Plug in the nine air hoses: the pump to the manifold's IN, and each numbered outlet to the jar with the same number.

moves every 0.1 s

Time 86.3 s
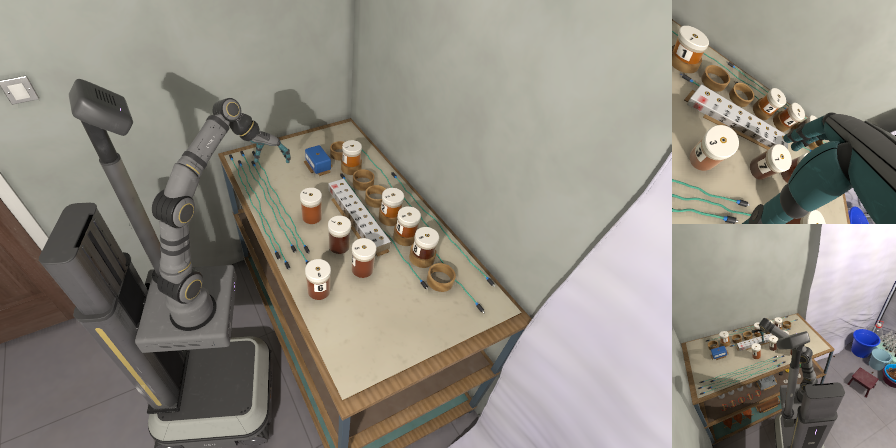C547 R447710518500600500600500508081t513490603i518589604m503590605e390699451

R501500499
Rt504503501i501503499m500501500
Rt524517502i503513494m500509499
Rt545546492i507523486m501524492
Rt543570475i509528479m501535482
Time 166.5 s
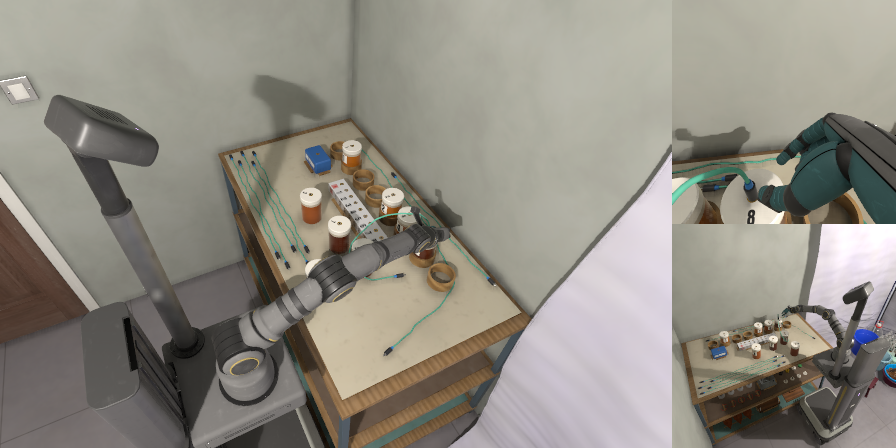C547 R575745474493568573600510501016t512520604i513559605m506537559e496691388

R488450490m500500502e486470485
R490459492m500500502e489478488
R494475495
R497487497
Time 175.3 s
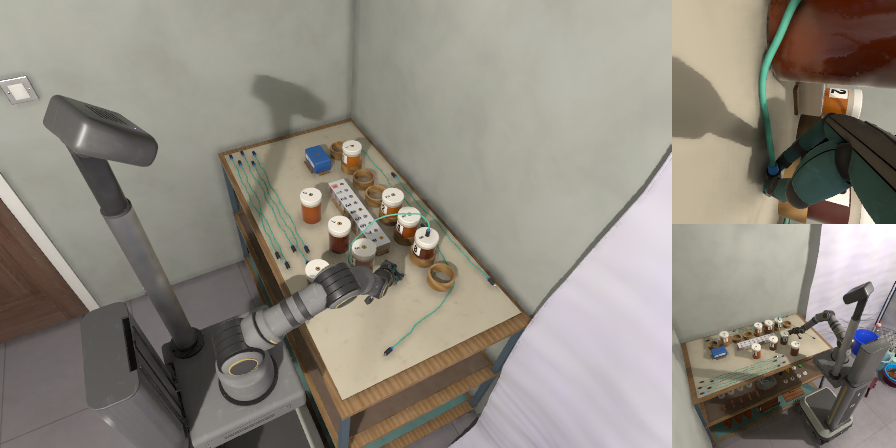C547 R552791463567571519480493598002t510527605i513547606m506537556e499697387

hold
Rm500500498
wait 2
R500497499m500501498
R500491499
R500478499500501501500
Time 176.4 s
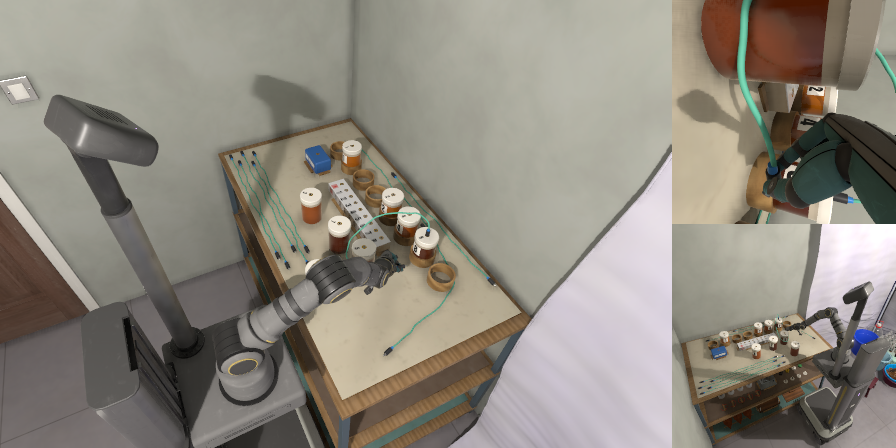C547 R551776463567572518482493598004t511527605i513547606m506538553e494686384

R488435500502507505500t504518494i503482493
R483438501504510507500t504520493i504480491
R478444502505512509500t504522492i504478490
R475457503507515511500t505524491i502475488
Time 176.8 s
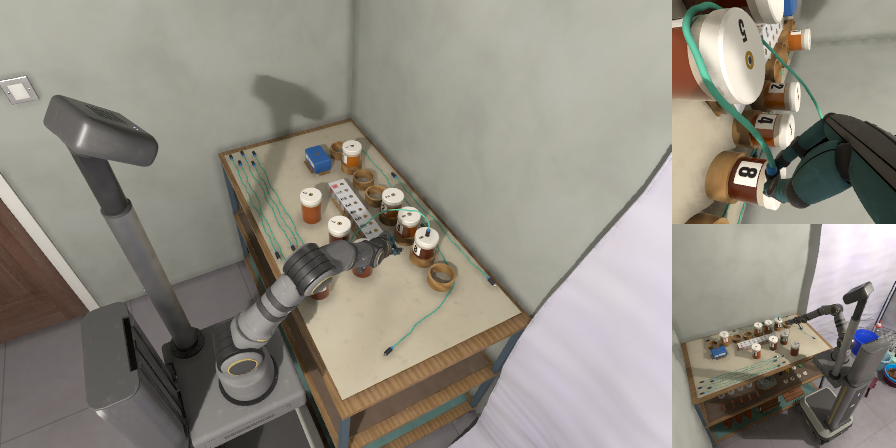C547 R545754464563576514493488599003t510527605i515547606m506538553e483672381

R474470503508516512500t506527489i504474487
R473483504509517512500t507528488i505473486
R474491504510517511500t507522492i504479491
R474496503511516510500t506514496i502486495
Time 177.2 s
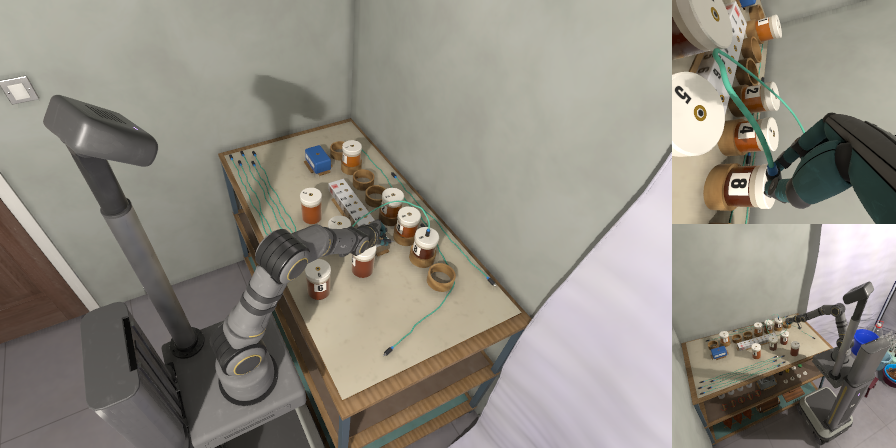C547 R535746465554583511515478596003t509527605i514547606m506538553e470665384

R475498502512516510500t506515496
R475499500512516509500
R475499500513517509500
R476500499513516508500
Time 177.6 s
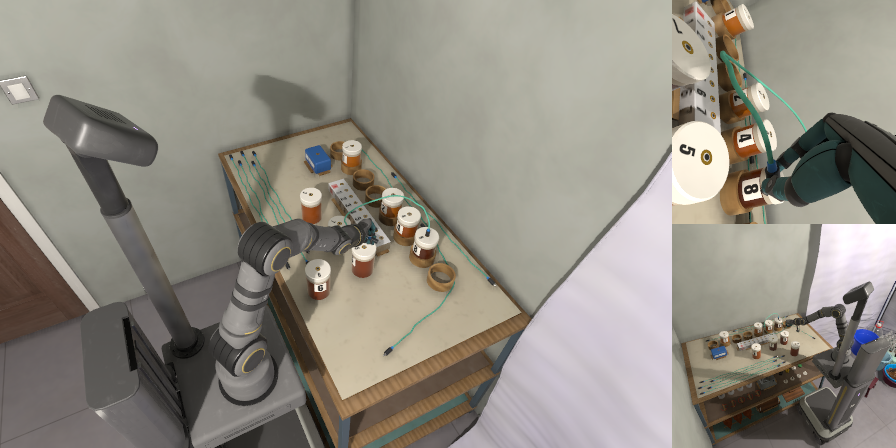C547 R526746466547587514536467587003t513527605i513548607m506538553e462663386

R478499500514516508500t502515495
R487496506513514509500
R497489515513512512500
R512482526512509515500
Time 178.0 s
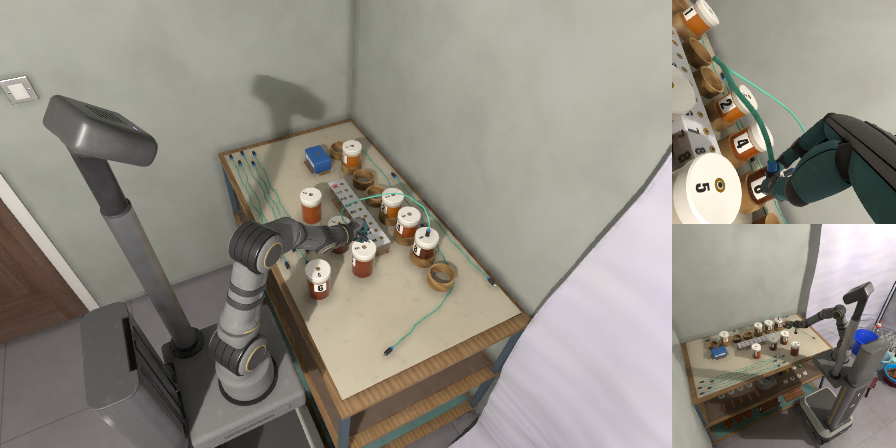C547 R520745468540589520554459573003t513527605i513548607m506538553e458662386

R522477534511506518500t501516495i503483493
R528477537511504519500t502518494i504480492
R528480537511503519500t502521492i504478490
R523489531510501519500t503523491i505476489
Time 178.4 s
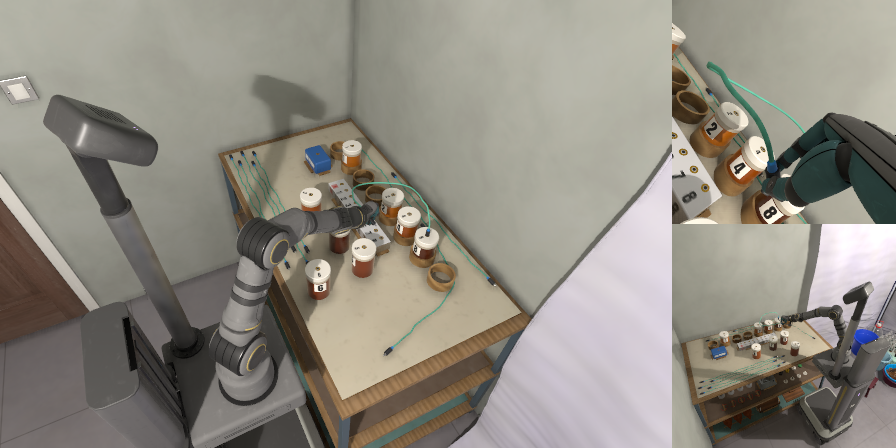C547 R528738480521593530568464564003t512527605i513547606m506538553e462666392

R516497526509499520500t503526489i505474487
R512505520508498521500t504528488i506472485e521518513
R511508517508498521500e522519512
R510511516509498521500e523521511
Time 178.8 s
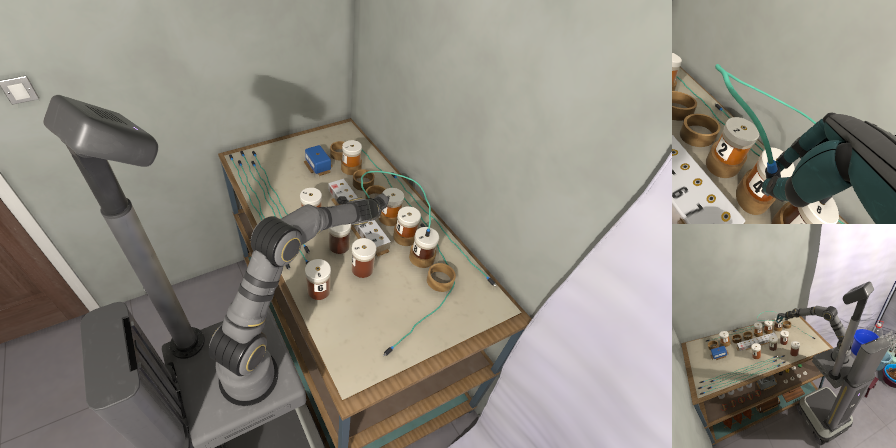C547 R532738489498592539574475562003t512527605i513547606m506538553e468672398

R511511515509499521500t504528488
R513512513509500521500
R515514513509500521500
R516520512509501520500
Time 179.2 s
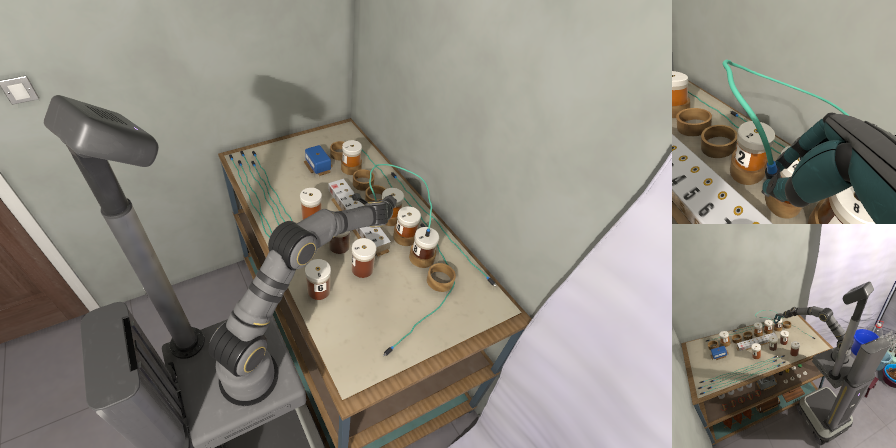C547 R535743494475584548579489561003t511527605i513547606m506538553e476680402

R517527511509502520500
R515541509508502516500
R512552506506502512500
R508555504504501507500
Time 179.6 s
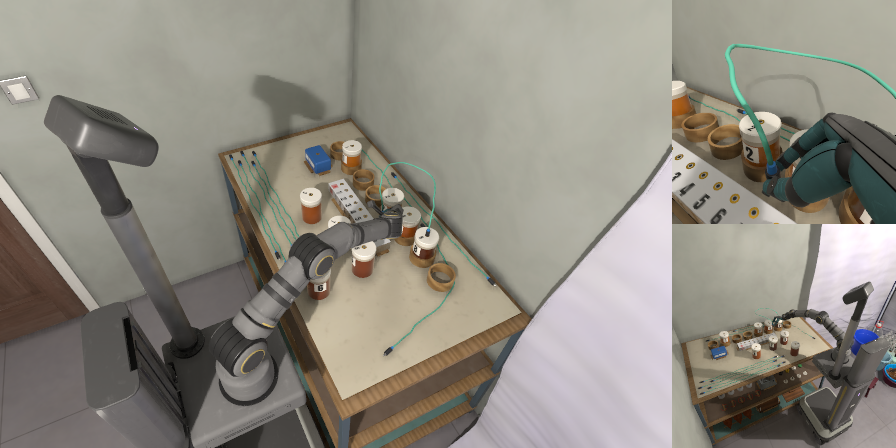C547 R539755498459572556581500559003t511527605i513547606m506538553e485694405

R504548501
R502536500t504525490i505476488
R500526499t503518494i503483493
R500514499t503515496i503486495
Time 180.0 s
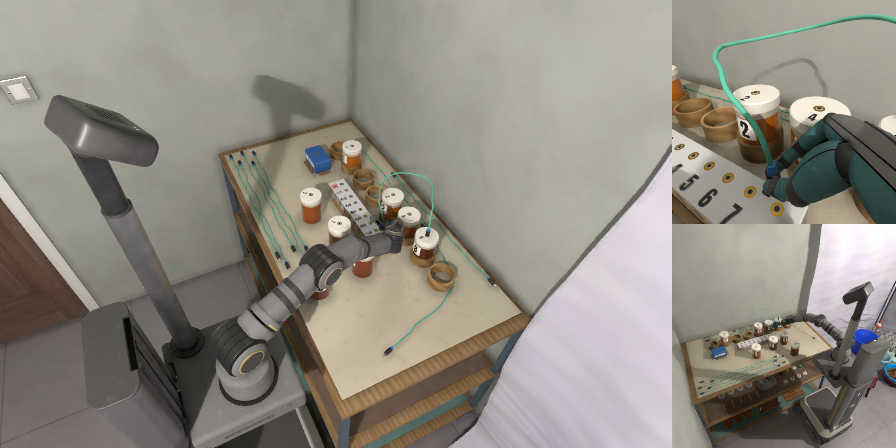C547 R540769499458570557581501559003t511527605i514547606m506538553e490704405

R501506499t503515495
hold
hold
hold
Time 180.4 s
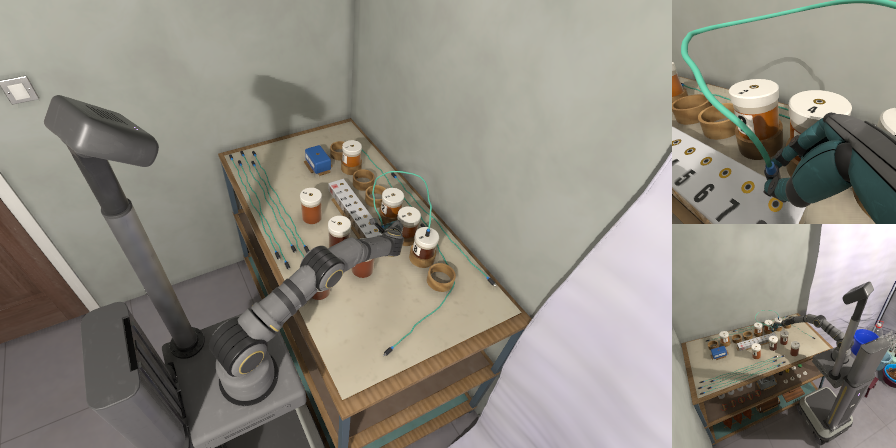C547 R541771499458570557581501558002t510528605i517548607m506538553e490705405

Rt505513496i499484494
hold
hold
R499498499
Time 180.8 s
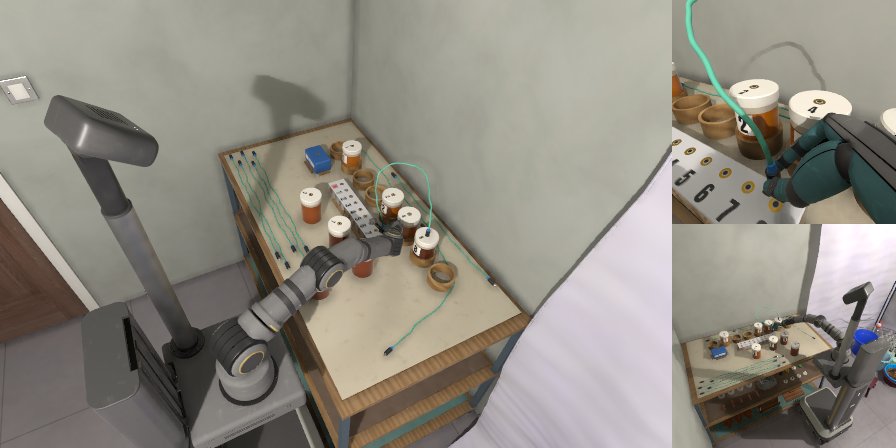C547 R541771499458570557581501558003t511527605i513548607m506538553e490705405

hold
hold
hold
hold
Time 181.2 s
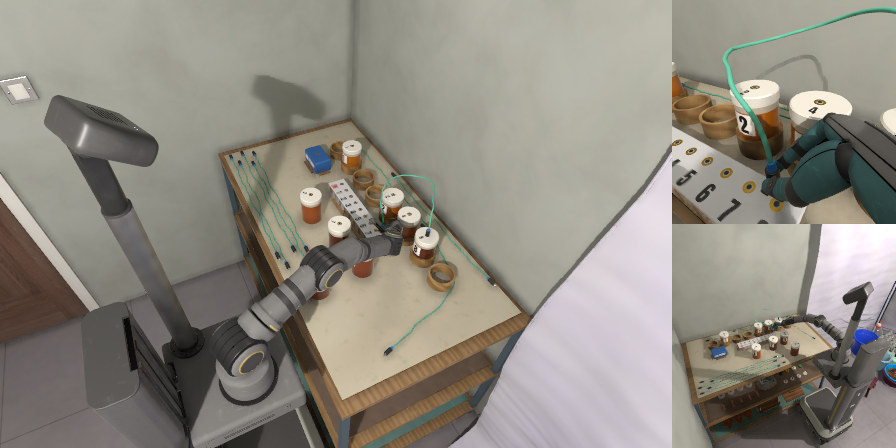C547 R540771499458570557581501558003t512527605i513548607m506538553e490705405

hold
hold
hold
hold
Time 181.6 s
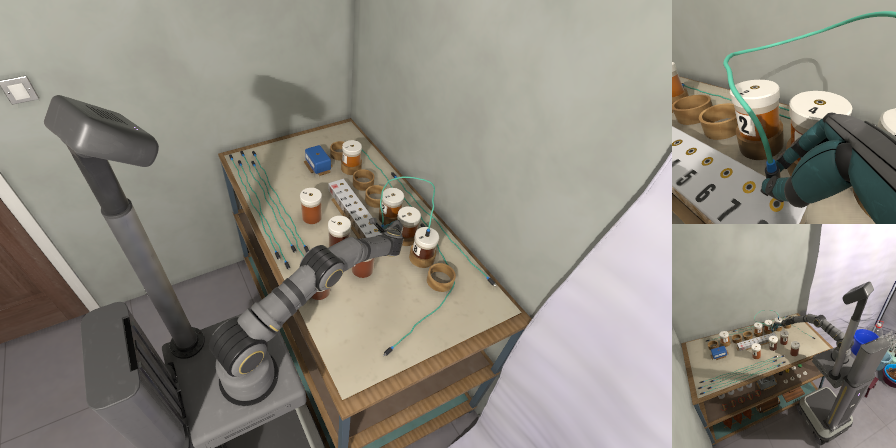C547 R540771499458570557581501558003t512527605i513548607m506538553e490705405

hold
hold
hold
hold
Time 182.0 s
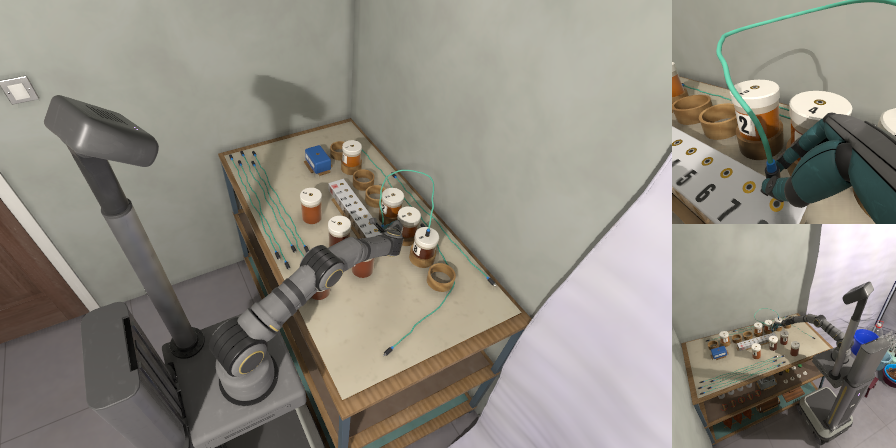C547 R540771499458570557581501558003t512527605i513548607m506538553e490705405

hold
hold
hold
Rt501514496
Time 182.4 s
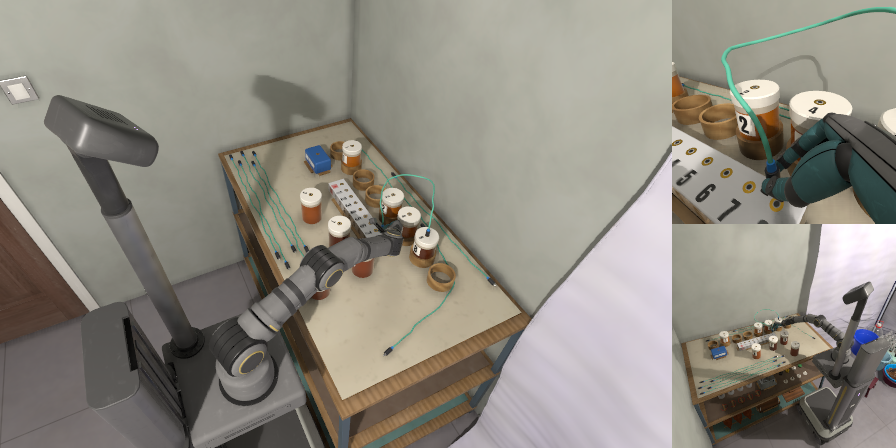C547 R540771499458570557581501558003t512527605i513548607m506538553e490705405

hold
hold
hold
hold
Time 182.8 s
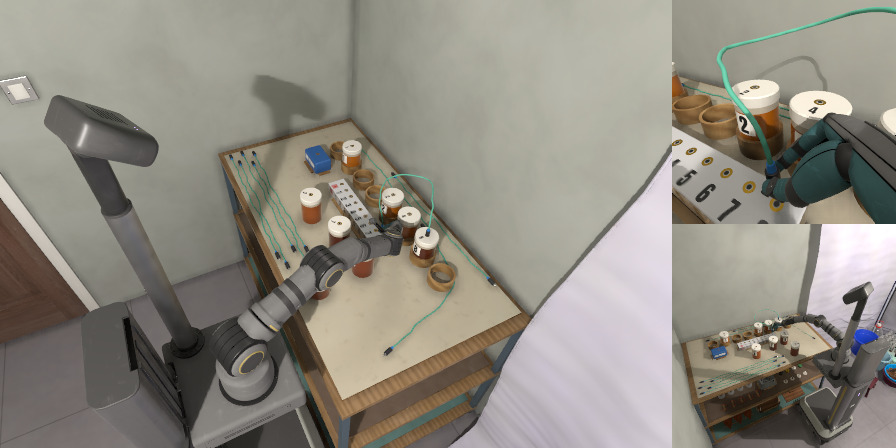C547 R540771499458570557581501558004t512526605i513547606m506538553e490705405

hold
hold
hold
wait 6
R500500500500500501500
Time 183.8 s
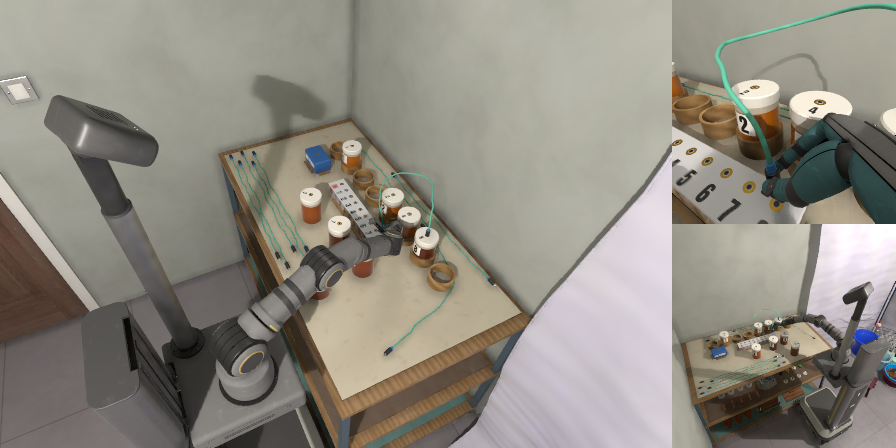C547 R540771499458570557581501558004t512526605i513547606m506538553e490705405

R501502499501500502500
R501504498502500504500
R502507497503500505500
R501509497504500505500
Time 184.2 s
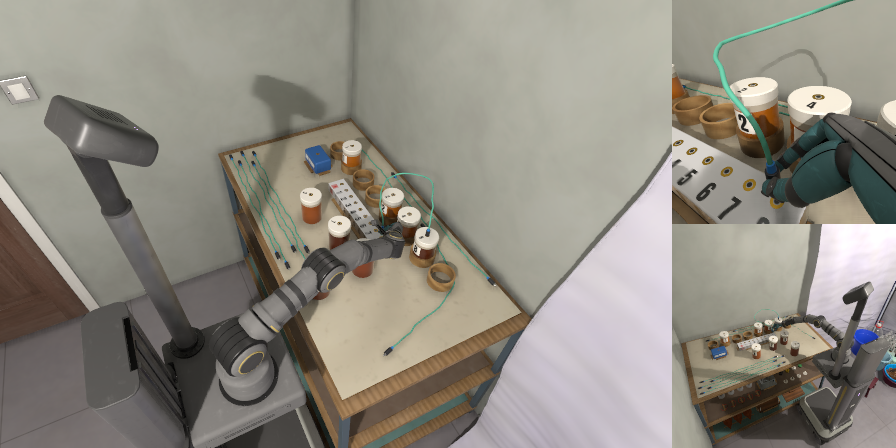C547 R540772499455567559581504558004t511526605i513547606m506538553e491707405

R501510498503500504500
R501509498
R500508499
R500506500
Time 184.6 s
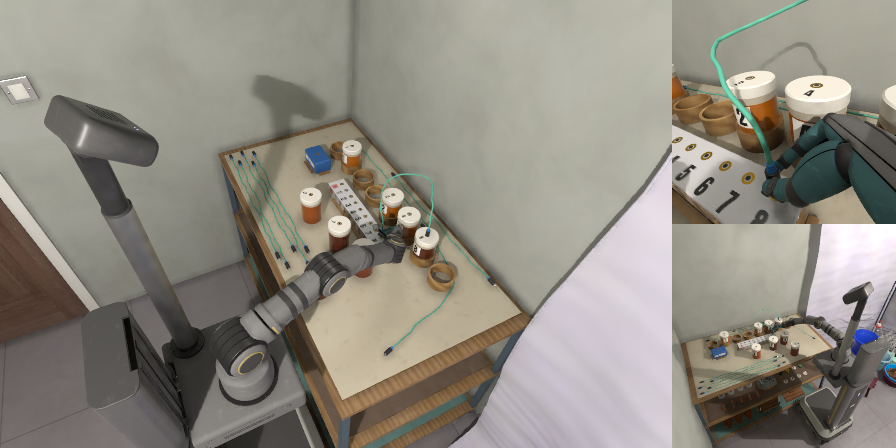C547 R541776498453565560581505559004t511526605i513547606m506538553e492710405

R500505500
R500504499
R500503499
R500502499
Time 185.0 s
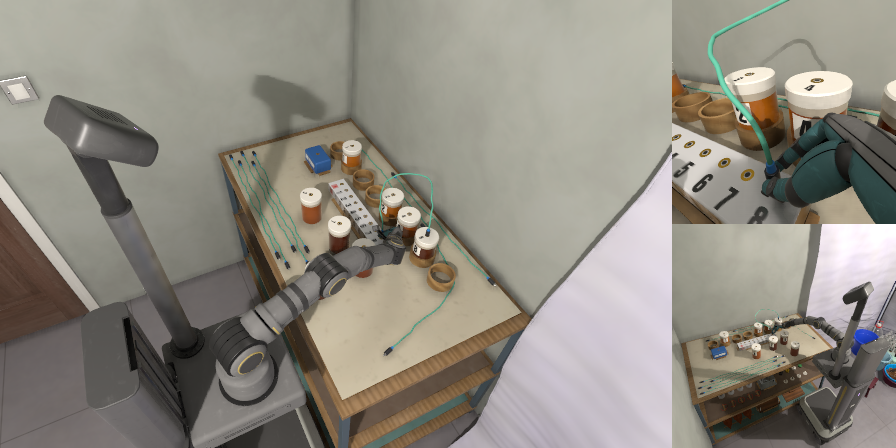C547 R541777498453565560581504558004t512526605i513547606m506538553e493711405

Rt501516495i503483494
R500502499t501519493i503481492
Rt501522492i503479490
Rt503524491i501477489
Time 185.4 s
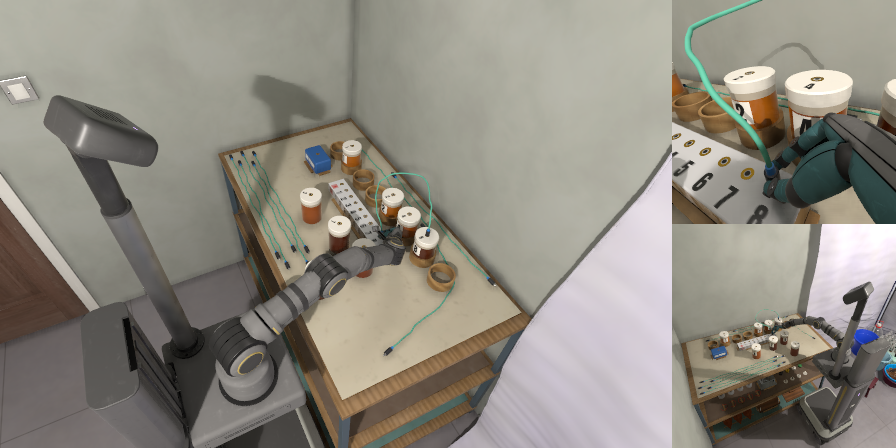C547 R540777498453565560581504559003t510527605i515546606m506538553e493712405

Rt505526489i502475487
Rt506529488i504473486
hold
Rt507528488
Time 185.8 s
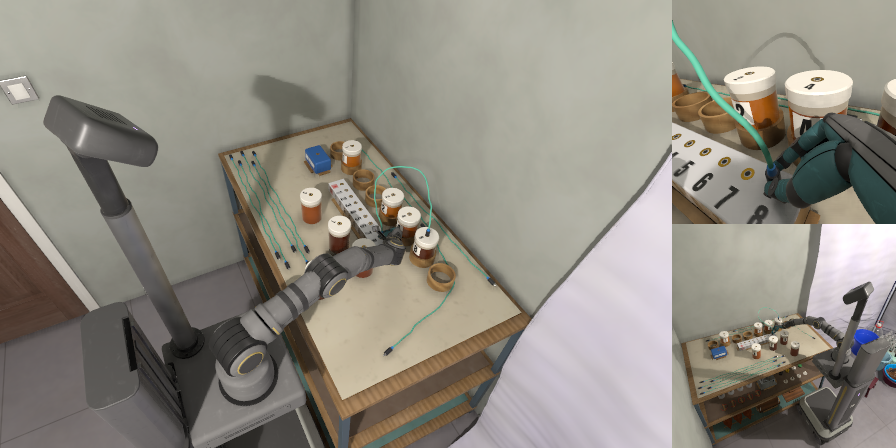C547 R540777498453565560581505559003t509527605i514546606m506538553e493712405

hold
hold
hold
hold
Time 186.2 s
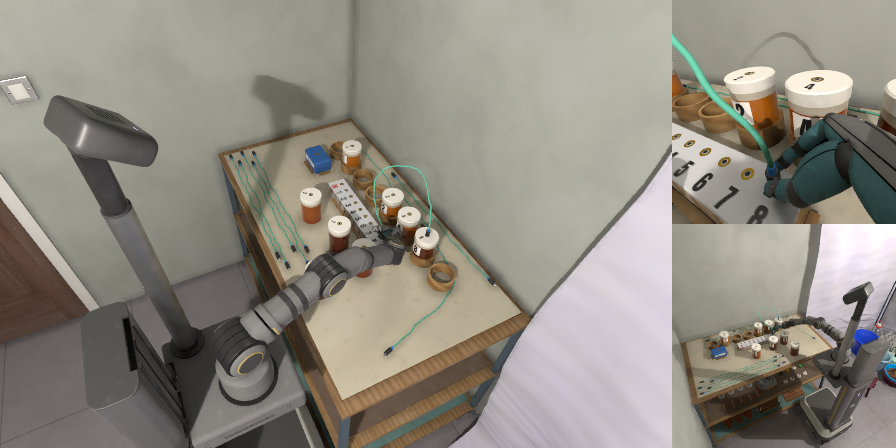C547 R540777498453565560581504559003t510527605i514546606m506538553e493712405

R501502500497500501500t508533484i506469481
R501502501495500501500t508535483i506467480
R501504502494500501500t509535482
R500506501494500501500
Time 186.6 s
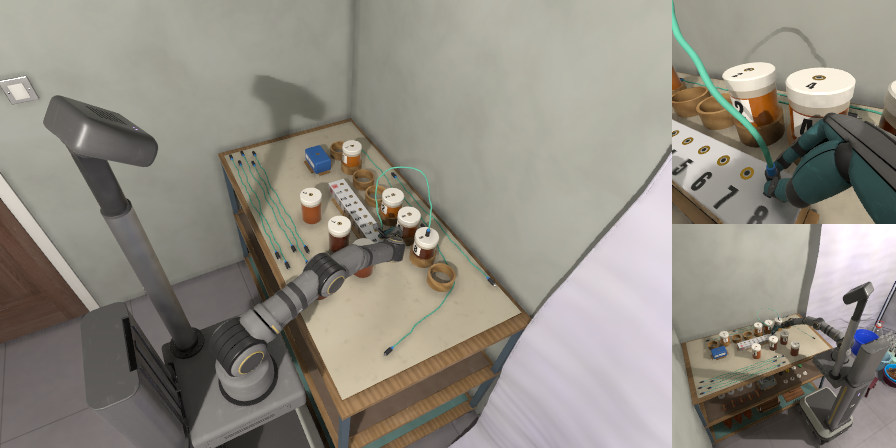C547 R540778499452567557581508558002t510527605i514546606m506538553e491713406

R500509501
R499511500
R499511499
R499510499499500500500
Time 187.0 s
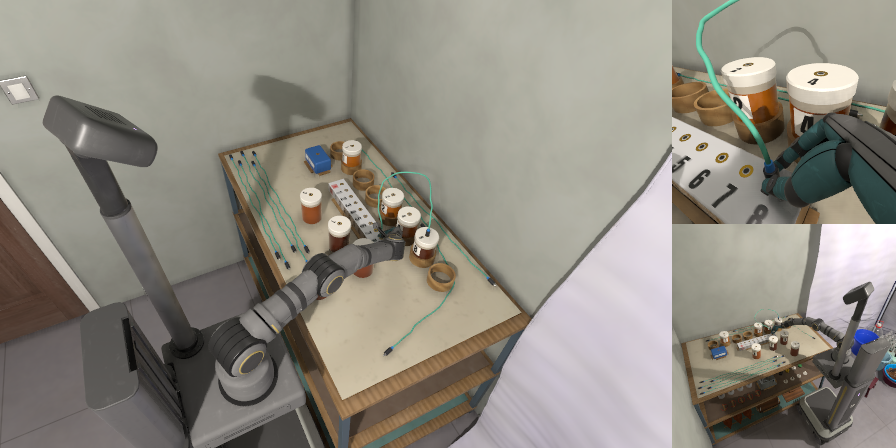C547 R541779499452568556581509558002t513527605i514546606m506538553e491715407

R499510499
hold
hold
hold
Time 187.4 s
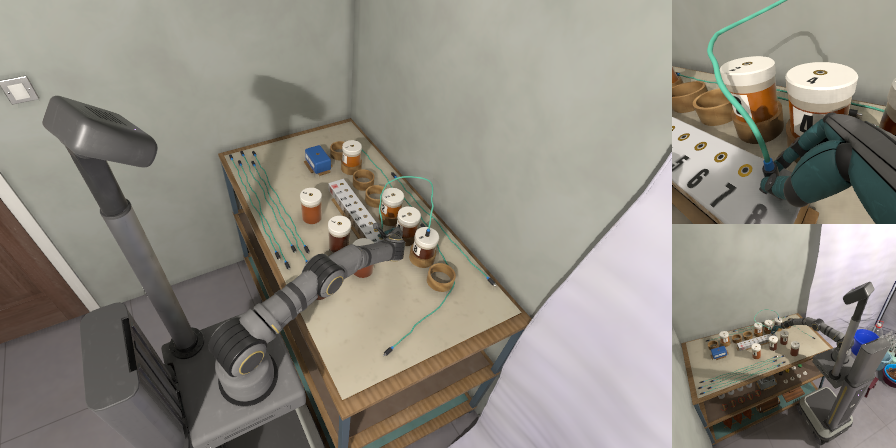C547 R541779499452568556581509558003t514527605i514546606m506538553e491715407

Rt503534482i506467479
hold
hold
hold
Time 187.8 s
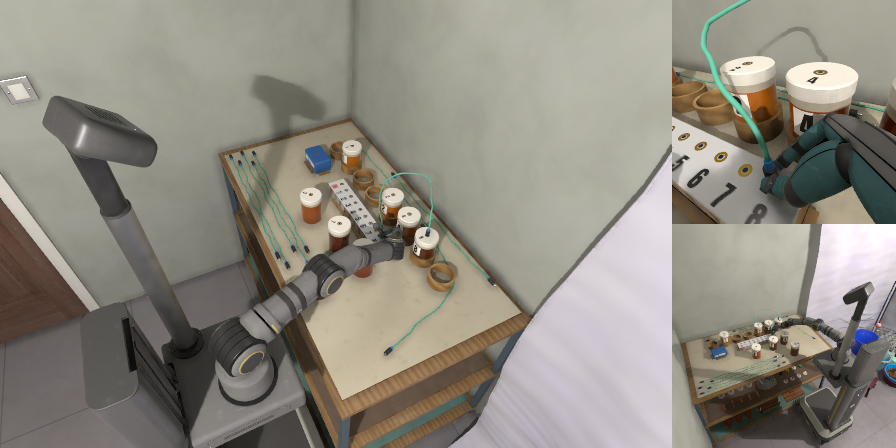C547 R541779499452568556581509558002t514527605i514547606m506538553e491715407

hold
hold
hold
hold
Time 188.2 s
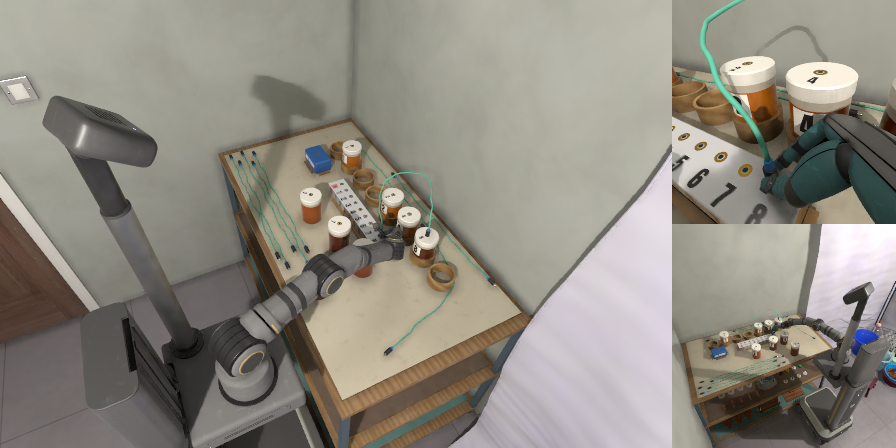C547 R541779499452568556581509558002t514527605i514547606m506538553e491715407

R499510498502500501500
R499512497505500502500
R499513497506500503500
R498513498505500503500
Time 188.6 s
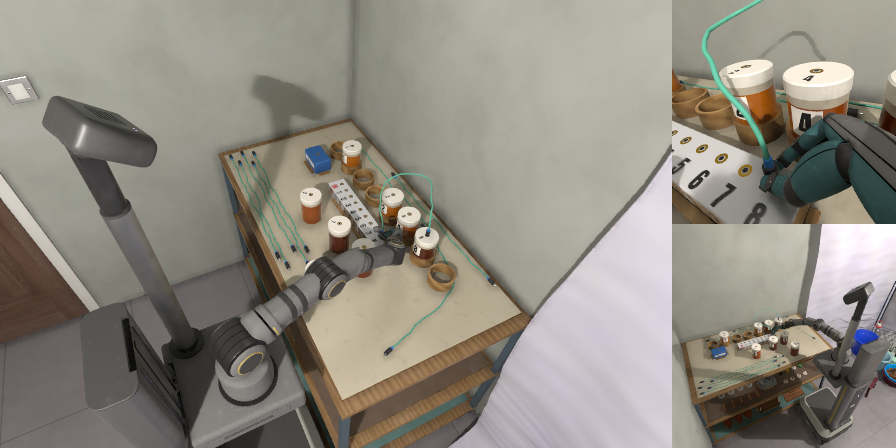C547 R541780499451563560581507558002t516528604i514547606m506538553e492716406

R497513498503500502500
R498512497
R499512496
R500511497
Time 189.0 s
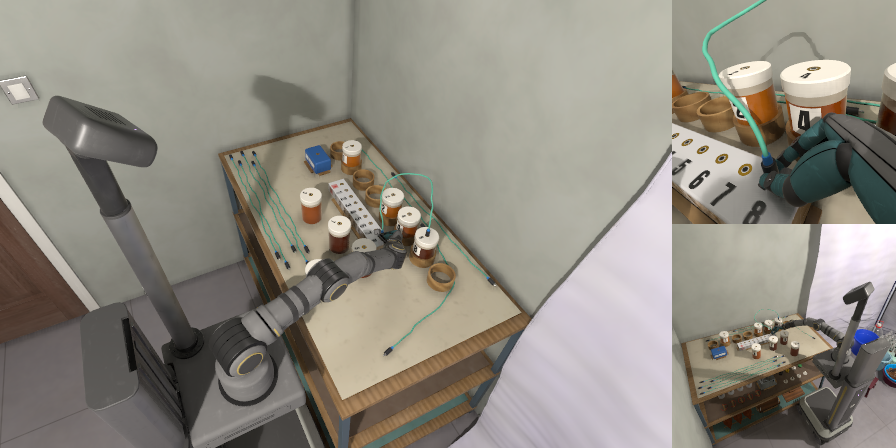C547 R541780498451561562581506558002t517529604i514548607m506538553e493716405

R500510499
R500509500
R499506500
R498502499
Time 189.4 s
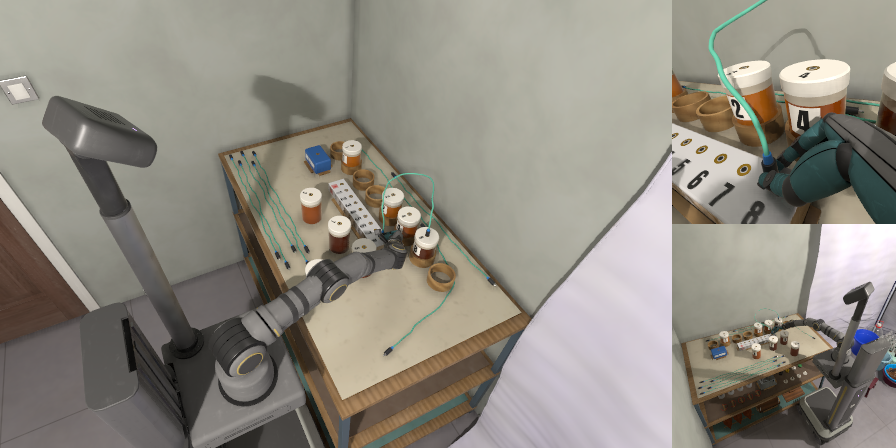C547 R541780498451561562581507558002t518529604i514548606m506538553e493717405

R498500499
R499499499
hold
hold
hold
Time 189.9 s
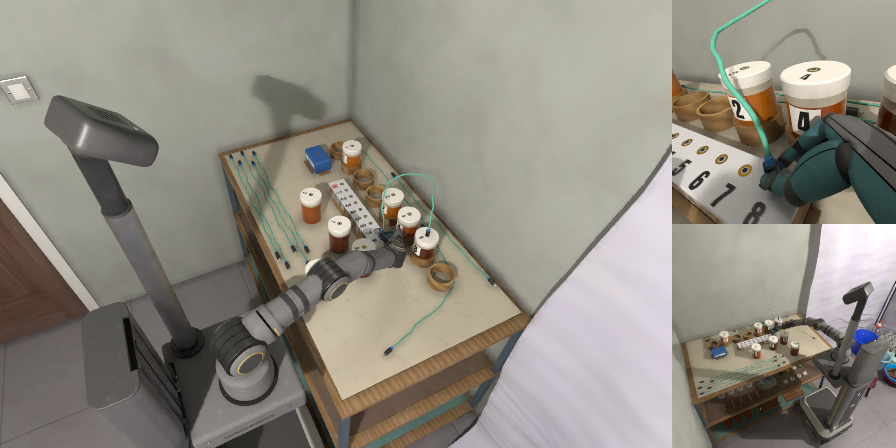C547 R541780498451562561581507558002t516529604i514548606m506538553e493716405

R500500499t500517494i503480492
R500500500500500501500t501500500i500499500
Rt500499500i500501500
R500499500t500499500i499501500
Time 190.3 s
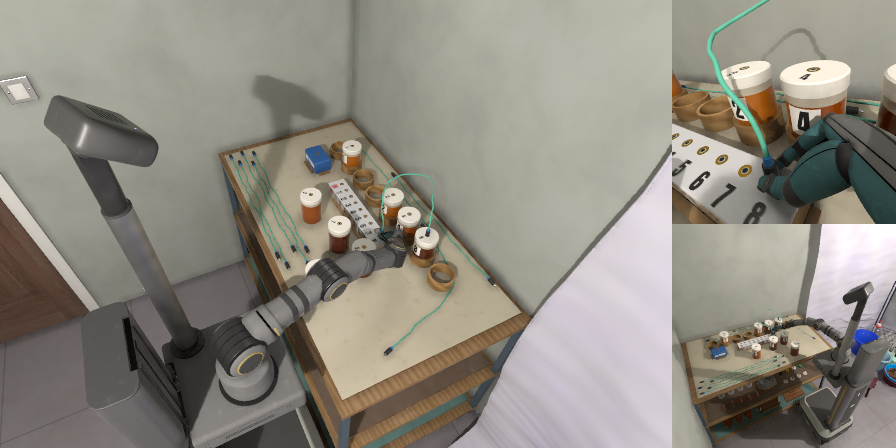C547 R541780498450561561581508558005t517526605i514550607m506538553e493716405

R500495500t500499499i500502499
R500490501t500498499i500502499
R500487502t498494499i499508498m500499504
R500486502t497494500i499506499
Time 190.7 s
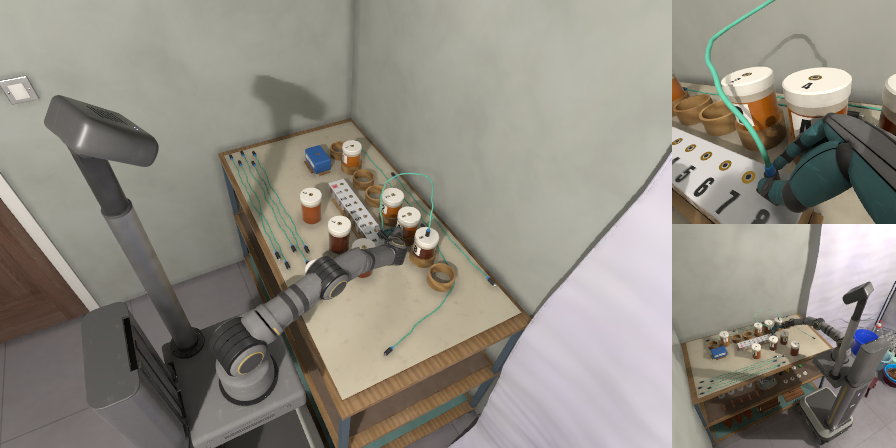C547 R541777499450561561581508558010t516523604i513554605m506537554e493714405

Rt497496501i499504500m500499507
R500495500t498501500m500500504
Rt499503500i500499500m500501503
Rt499504500i500496500m499500504
